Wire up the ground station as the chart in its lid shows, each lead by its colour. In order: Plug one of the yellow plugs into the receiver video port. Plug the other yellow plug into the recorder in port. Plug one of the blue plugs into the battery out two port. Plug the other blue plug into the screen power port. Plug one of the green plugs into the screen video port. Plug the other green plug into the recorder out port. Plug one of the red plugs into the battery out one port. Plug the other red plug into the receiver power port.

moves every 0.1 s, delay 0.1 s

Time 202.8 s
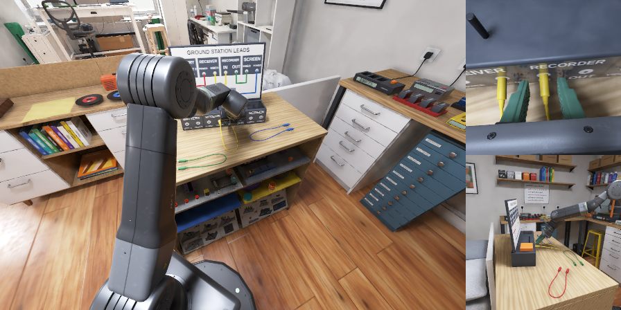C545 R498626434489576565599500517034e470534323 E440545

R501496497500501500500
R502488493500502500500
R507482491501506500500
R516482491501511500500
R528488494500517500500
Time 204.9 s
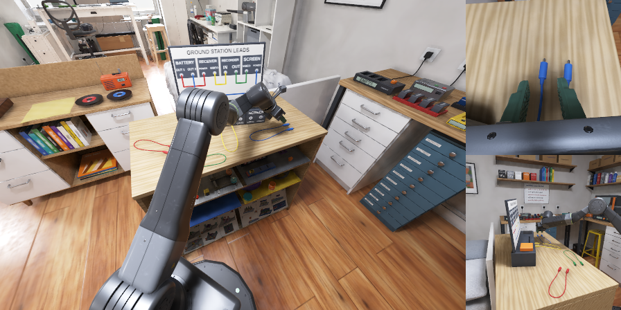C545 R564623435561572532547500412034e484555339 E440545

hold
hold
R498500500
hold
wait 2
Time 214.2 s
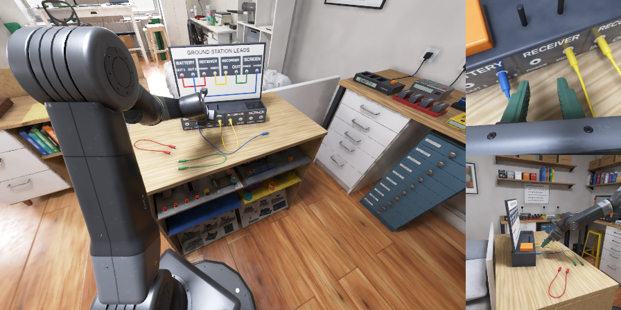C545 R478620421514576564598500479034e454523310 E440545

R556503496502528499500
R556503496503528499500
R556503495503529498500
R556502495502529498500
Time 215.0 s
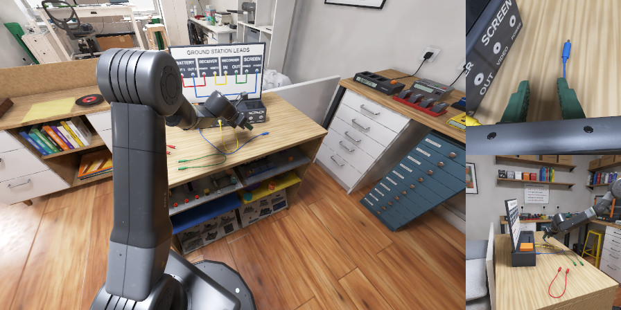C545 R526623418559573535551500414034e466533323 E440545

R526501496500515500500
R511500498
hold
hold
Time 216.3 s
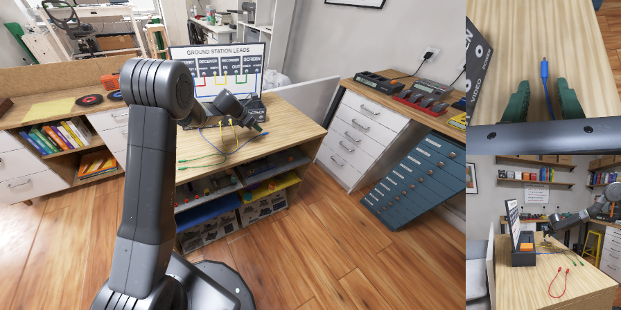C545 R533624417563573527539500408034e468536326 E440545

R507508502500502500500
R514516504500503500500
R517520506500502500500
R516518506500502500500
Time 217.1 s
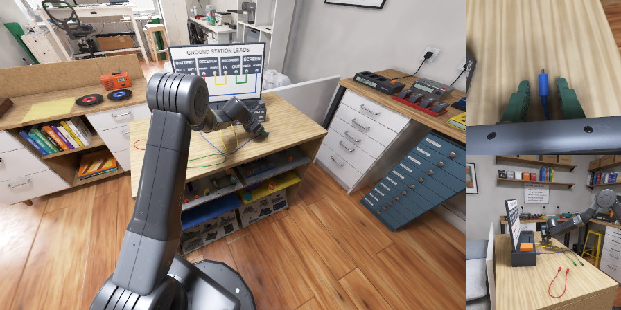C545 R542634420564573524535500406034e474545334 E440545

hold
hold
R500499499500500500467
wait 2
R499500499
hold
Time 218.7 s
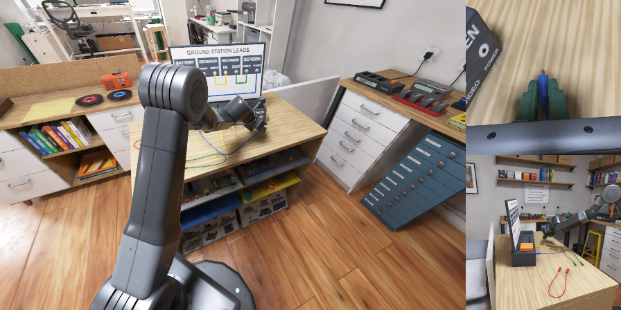C545 R539629423553573544565499424012e475539327 E440545

R502497508500474500500
R501497508500477500500
R500497507500478500500
R500497507499478500500
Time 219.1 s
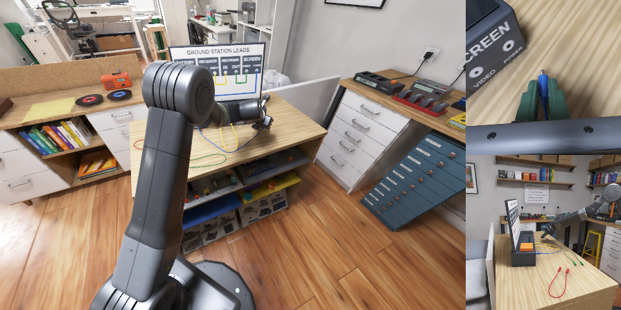C545 R540627427530573562590500456012e479537324 E440545

R499497507499477500500
R499497508500474501500
R499497508500472501500
R498496510500473500500
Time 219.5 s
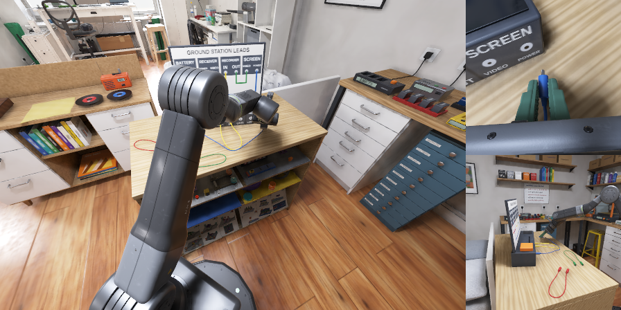C545 R541626431506573568600500492012e487540324 E440545

R497497511500477500500
R497499512500484500500
R497501511500491500500
R498501507
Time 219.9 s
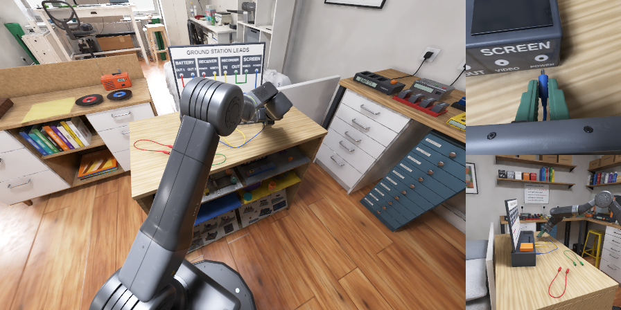C545 R540626436489573567599500517012e492547328 E440545

hold
hold
R499499499
R499499501
R498499504
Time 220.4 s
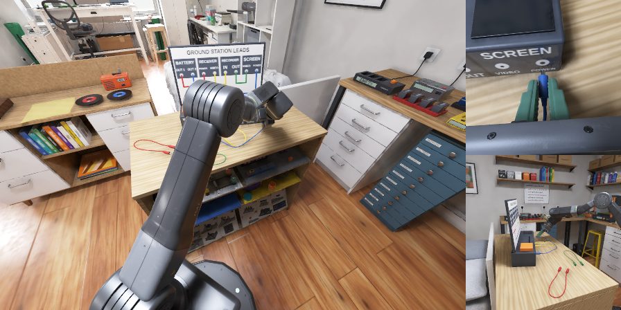C545 R539626437488573567599500517012e493548329 E440545

R498499506
R499499505
R499499505
R498499505
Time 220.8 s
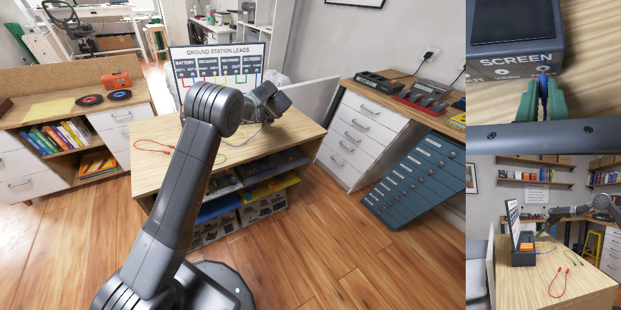C545 R539626439488573567599500517012e493549330 E440545

R498499506
R498499507501500500500
R498499508
R497499509
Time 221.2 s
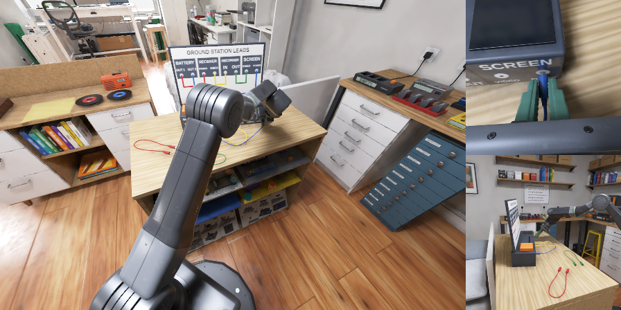C545 R539626441488574567598500517012e493550331 E440545

R497499510
R497499509
hold
hold
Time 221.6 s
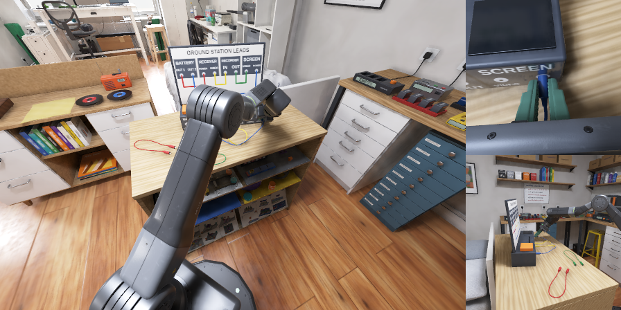C545 R539626442488574566598501517012e492551333 E440545

R498499502
R499499499
R499499498
hold
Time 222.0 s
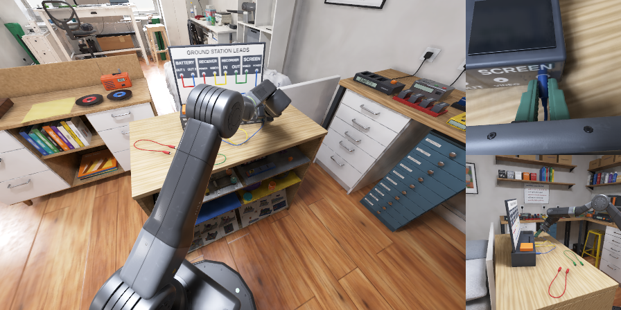C545 R539626442488573567599500517012e492550331 E440545

hold
R498499499500500500523
hold
hold
hold
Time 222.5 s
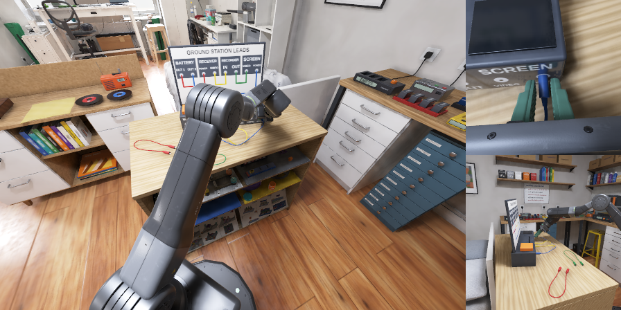C545 R539626441489573567599500517035e492550331 E440545

hold
hold
R499494496500499500500
R499486491500497500500
R494481484500494500500
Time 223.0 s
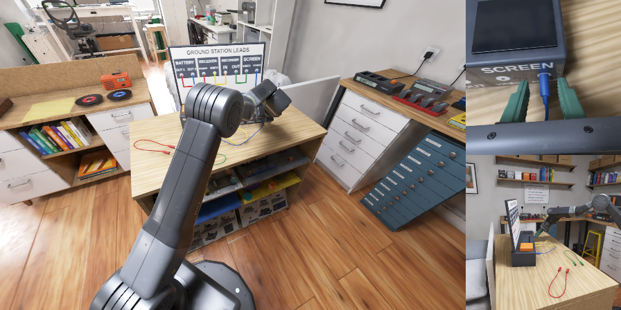C545 R539623440487573567598500519035e492549330 E440545

R484482477499489500500
R471488472499484499500
R460495469499480499500
R452500466498477499500
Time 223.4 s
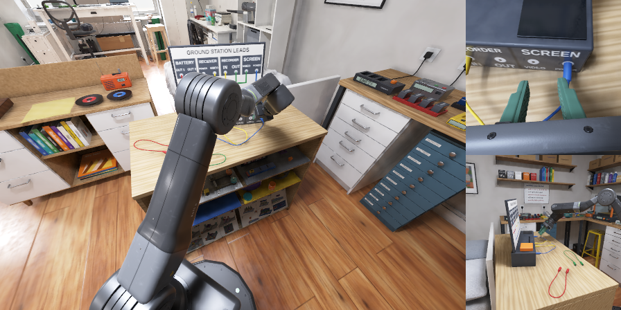C545 R528618429474574562592499540035e489540323 E440545

R450502465498475499500
R450503465498475500500
R450503465498476500500
R450503465498475499500
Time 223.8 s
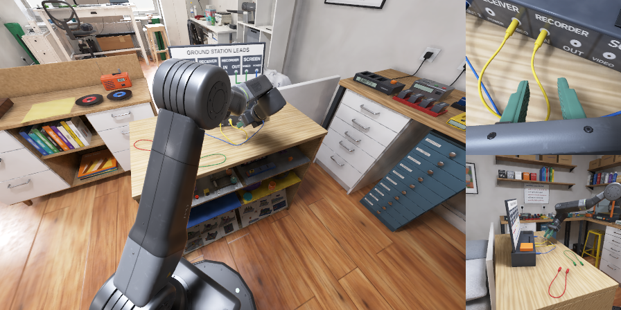C545 R507620414455575548572500569035e484533317 E440545

R450502464498475499500
R451502464498475499500
R451503464499475498500
R451503464499475498500
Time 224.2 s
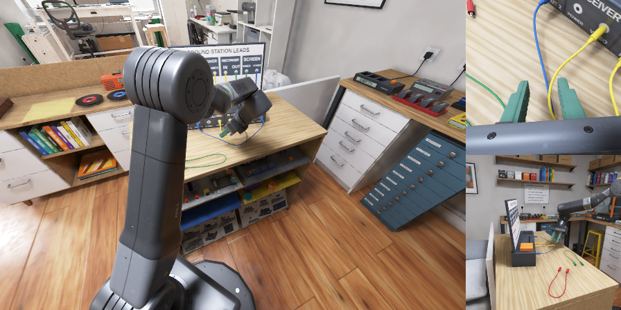C545 R486621398443577527542499591035e477528313 E440545

R452502463499476499500
R453502463499476499500
R453502464499476498500
R458503467499478498500
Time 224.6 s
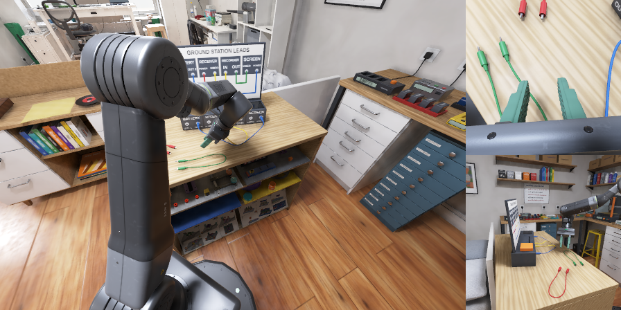C545 R466622383439579505508499600035e468524309 E440545

R465502472500481499500
R477501482500487499500
R490500492
hold
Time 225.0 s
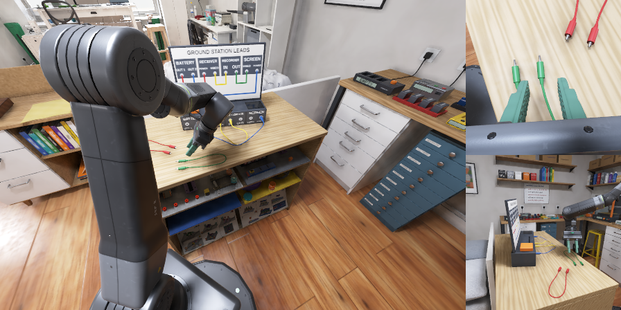C545 R456623375440580493488500599035e463522307 E440545

hold
hold
R492509498500499500500
R485519496500498500500
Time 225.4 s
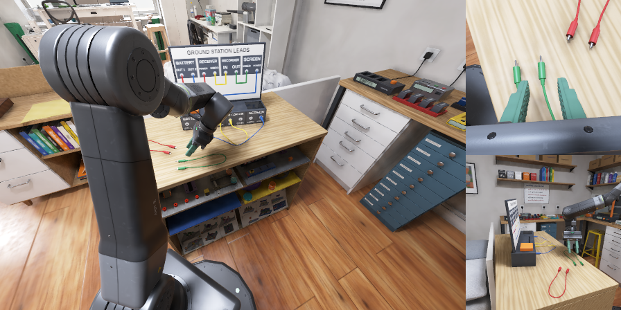C545 R455624374440580493488500599035e462522307 E440545

R483523496500498500500
R484521496
R488516497500499500500
R491511498
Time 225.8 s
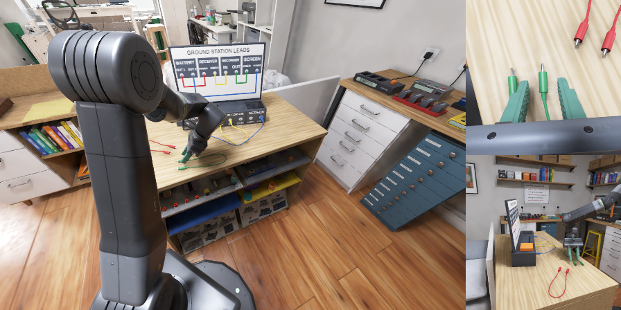C545 R448633373440580491486500599035e461524311 E440545

R495505499
hold
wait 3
R500499499500500500466
hold
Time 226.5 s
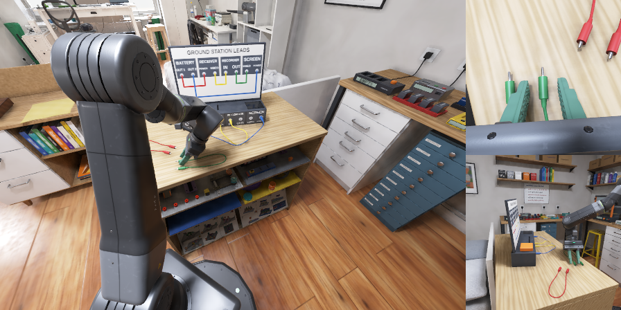C545 R447635373440580491485500599035e460525312 E440545

hold
hold
hold
hold
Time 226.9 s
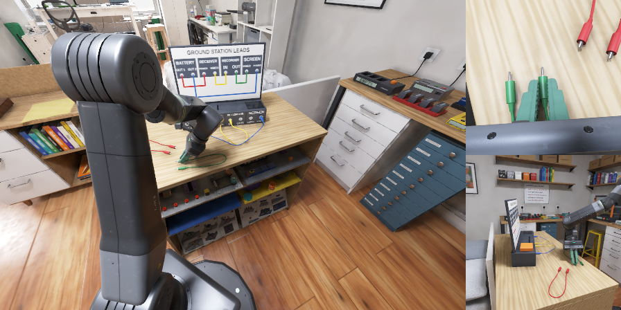C545 R447635373440580491485500599010e460525312 E440545

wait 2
R506492502500503500500
R514485506500506500500
R524482514501512500500
R533483522500518500500
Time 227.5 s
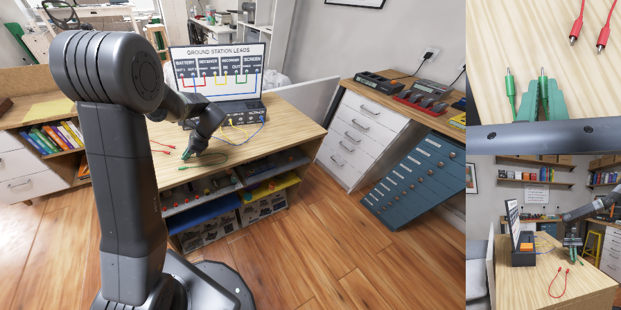C545 R451630375440580495492500600010e461524310 E440545

R540486528500523500500
R543490532500525500500
R544493534501526500500
R545494534501526500500
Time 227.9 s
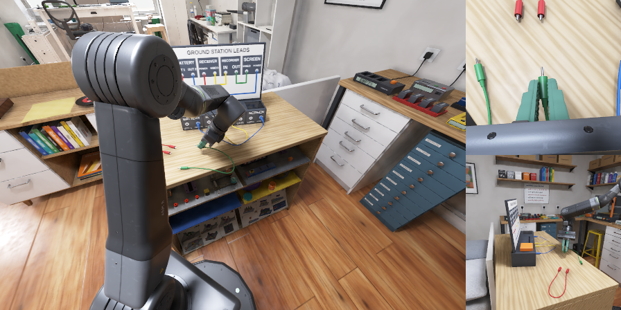C545 R471625390442580519531500595010e470525310 E440545

R546495534500527500500
R547497534500527499500
R547498534501527499500
R547499534501527499500
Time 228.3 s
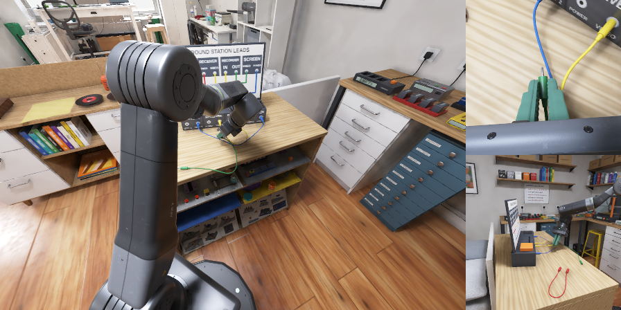C545 R492624405454580539566500575010e476528313 E440545

R547500534500527500500
R547502533500527500500
R548502532501527499500
R546503532501526499500
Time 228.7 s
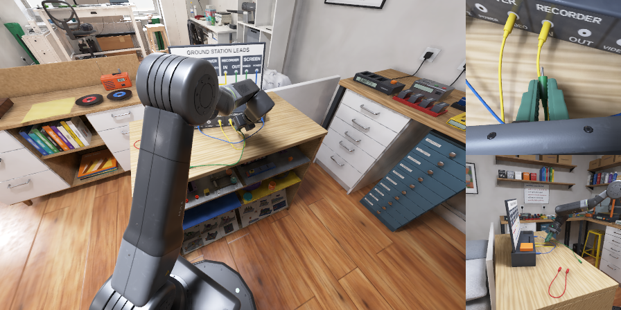C545 R513624420473580554590501544010e482534319 E440545

R539503531500522499500
R529503528500518499500
R515502522501511499500
R504501515501505499500
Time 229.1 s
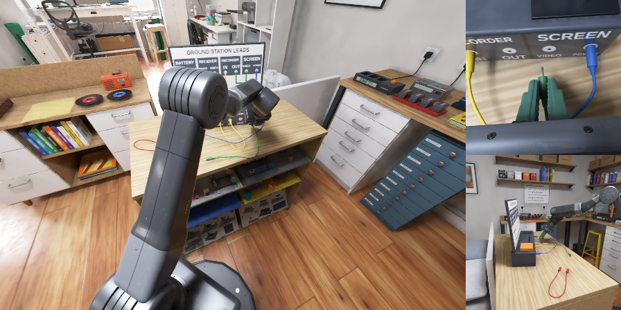C545 R526626431488580559598501520010e484540325 E440545

R499500507
hold
R499499500
hold
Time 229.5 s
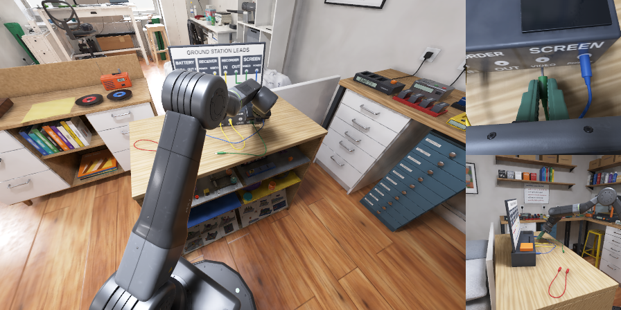C545 R526626434490580560598500517010e484542327 E440545

hold
R499499501
R499499504
R499499505
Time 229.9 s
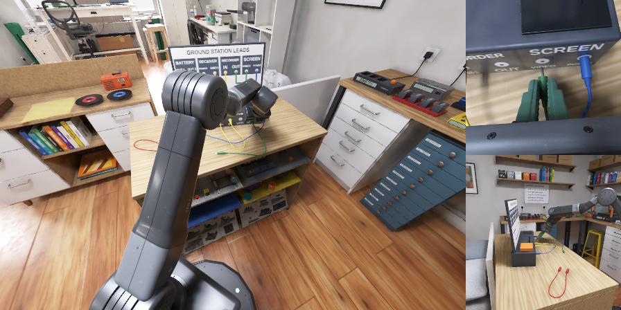C545 R526626435490580559598500518010e484543328 E440545

R499500505
R498500505
R498499505
R498498505
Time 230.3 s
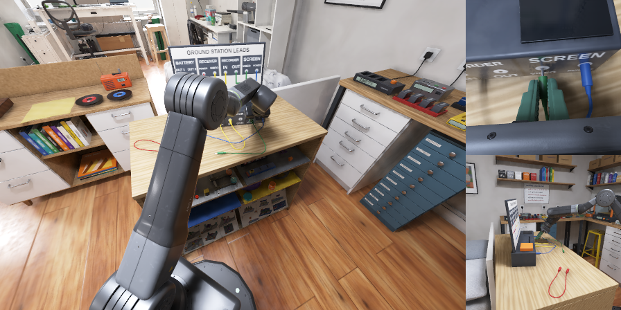C545 R526626437490580559598500517010e484544329 E440545

R498498506
R498499507
R498499507
R497499508
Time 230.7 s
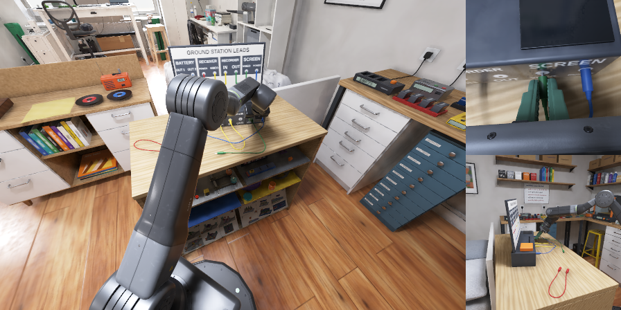C545 R525626439489580558598500518010e484546331 E440545

R497499510
hold
R498499506
hold
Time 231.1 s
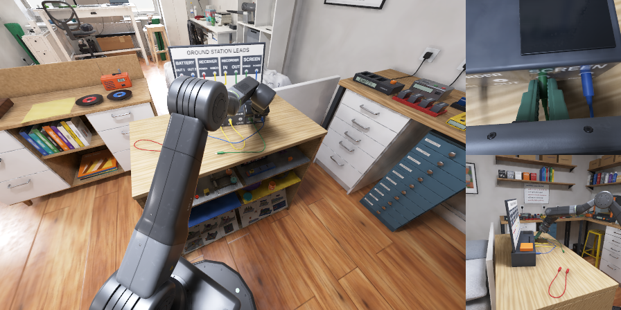C545 R525626440489581558598500518010e484547332 E440545

hold
R498499502
R499499499
R499499498
hold
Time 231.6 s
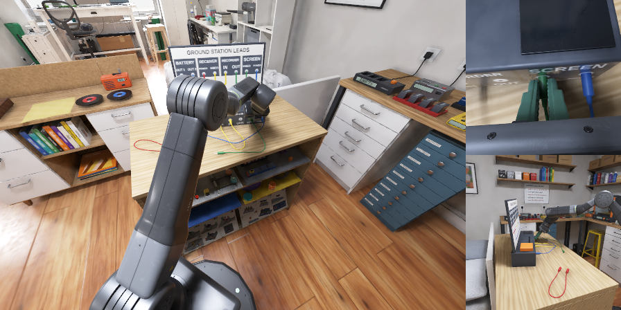C545 R525626440490580559598500517010e484546331 E440545

hold
R498499499500500500524
hold
hold
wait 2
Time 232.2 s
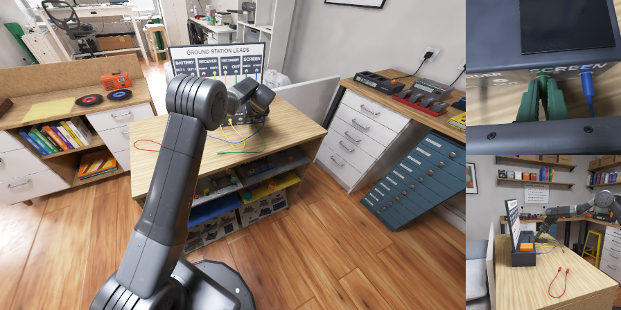C545 R525626439490580559599500517021e484545331 E440545

hold
R500494497500499500500
R500487493500497500500
R498481487500493500500
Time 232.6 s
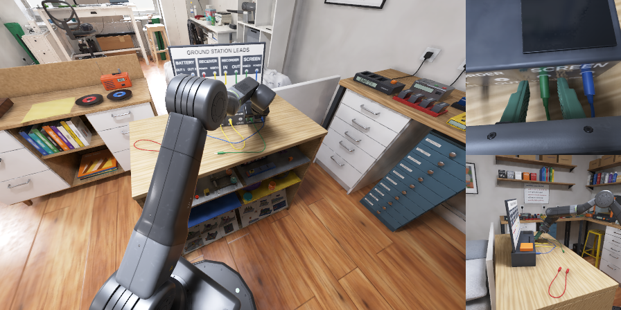C545 R525625439489580559598500519034e484544329 E440545

R494481481500488500500
R489486476500482500500
R484494472500478500500
R480501470500475500500
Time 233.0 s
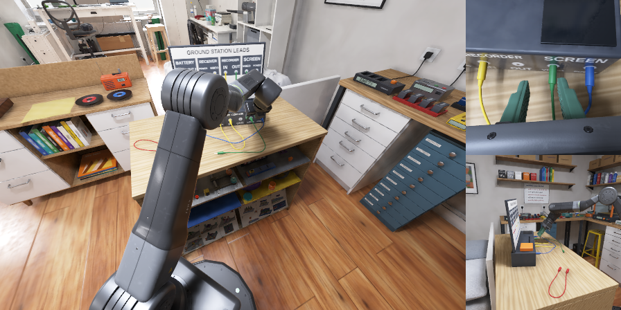C545 R523618432479580557594500535034e485540325 E440545

R479503469500473500500
R479503468500473501500
R479503467500473501500
R479503467499473500500
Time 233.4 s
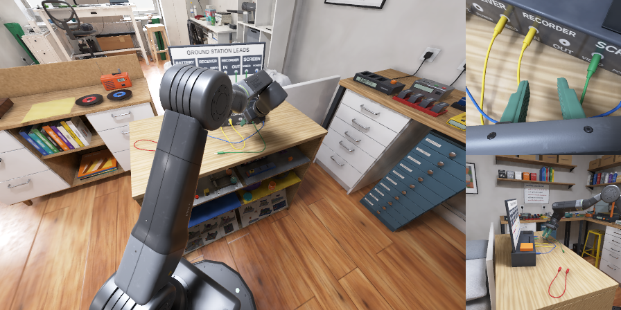C545 R513619417457579543571499571034e487537321 E440545

R479504467499473500500
R479504467500473500500
R480503466500473500500
R480503466499473500500
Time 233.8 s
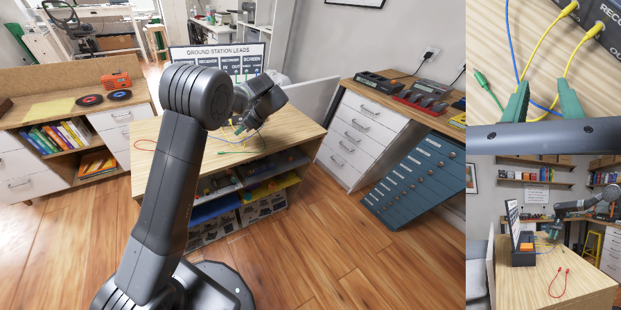C545 R506621404445580526542499591034e486537320 E440545

R481503467499474500500
R483504470499476500500
R486503475499480500500
R490502483499487500500
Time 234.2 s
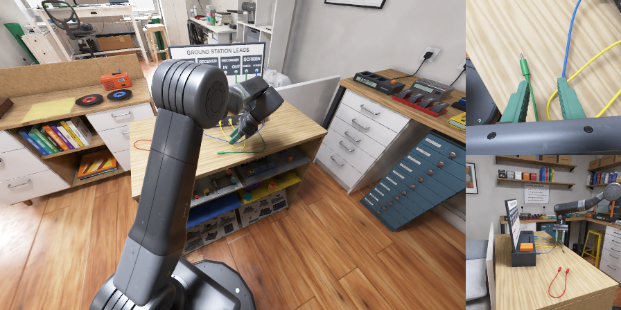C545 R498622389439580501501500600034e484535320 E440545

R496500492500494500500
R499499498
hold
hold
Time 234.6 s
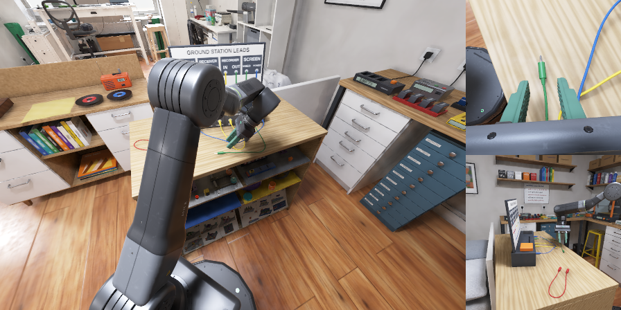C545 R496623386440580496493500600034e483535320 E440545

R492509498500499500500
R485519497500497499500
R482523497500497499500
R483521498500498499500
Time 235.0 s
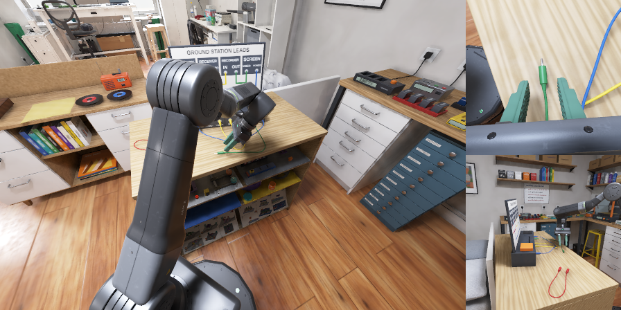C545 R492628386440580494490500600034e482535321 E440545

R487516498
R491511498
R495505499
hold
